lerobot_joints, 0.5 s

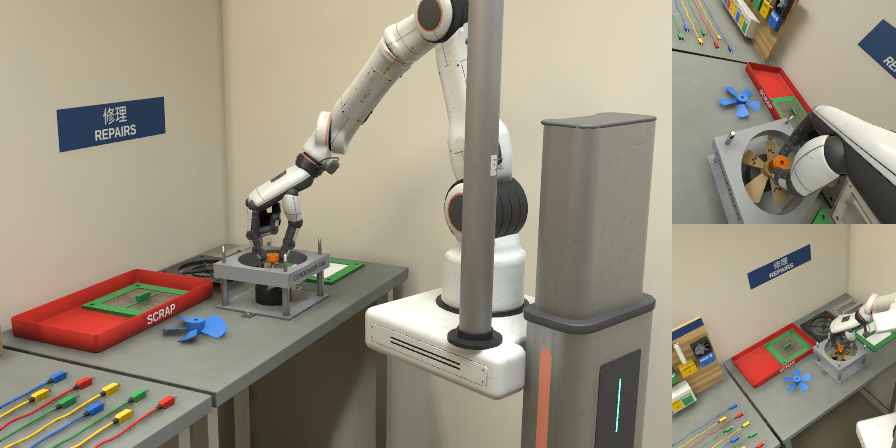R joints 0 10 122 42 45 -110, 551 121 113, 1 0 -100, 54 84 0, 8, tips 21 47 176, 22 90 177, 9 62 94, -14 58 84, -30 58 76. Torso joints 539. Base. Camera -953 1188 605, 75 -62 -23, -64 -77 0
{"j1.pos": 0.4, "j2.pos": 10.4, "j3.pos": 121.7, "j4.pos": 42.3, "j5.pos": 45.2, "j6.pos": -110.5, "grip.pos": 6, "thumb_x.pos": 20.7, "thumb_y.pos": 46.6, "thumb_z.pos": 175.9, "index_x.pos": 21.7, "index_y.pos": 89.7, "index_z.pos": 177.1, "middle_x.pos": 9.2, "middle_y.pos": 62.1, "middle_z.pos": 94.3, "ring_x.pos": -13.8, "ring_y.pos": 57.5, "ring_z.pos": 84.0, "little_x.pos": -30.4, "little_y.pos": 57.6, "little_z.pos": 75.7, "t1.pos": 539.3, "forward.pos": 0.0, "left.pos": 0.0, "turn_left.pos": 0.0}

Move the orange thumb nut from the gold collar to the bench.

{"j1.pos": 2.6, "j2.pos": 6.0, "j3.pos": 119.5, "j4.pos": 34.4, "j5.pos": 52.1, "j6.pos": -106.5, "grip.pos": 0, "thumb_x.pos": 24.2, "thumb_y.pos": 67.8, "thumb_z.pos": 168.6, "index_x.pos": 25.4, "index_y.pos": 68.1, "index_z.pos": 169.9, "middle_x.pos": 9.3, "middle_y.pos": 63.6, "middle_z.pos": 89.9, "ring_x.pos": -14.7, "ring_y.pos": 59.5, "ring_z.pos": 79.6, "little_x.pos": -30.4, "little_y.pos": 58.7, "little_z.pos": 73.0, "t1.pos": 539.3, "forward.pos": 0.1, "left.pos": -0.1, "turn_left.pos": 0.0}
